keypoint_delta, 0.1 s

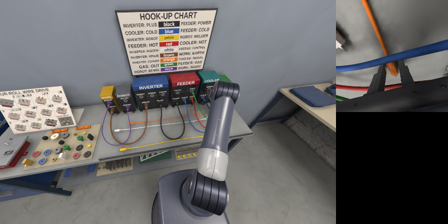R 406 702 633, 41 91 5, -12 0 99, 29. Base. Head -8 48. Camera 718, 0 74 67, 100 0 0

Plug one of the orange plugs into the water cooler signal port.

R499501500499499529506499471 B500500500
